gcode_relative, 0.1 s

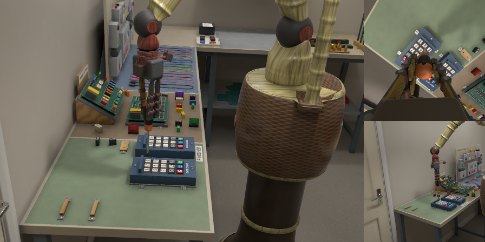R 497 302 251, -2 0 -100, 79 -62 -1, 31. Base. Camera 284 1449 797, 8 -89 -44, -99 -11 5

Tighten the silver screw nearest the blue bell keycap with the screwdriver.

G91 G1 X-12.3 Y-1.1 Z-0.4 A-0.1 B0.2 C10.9 S21.8
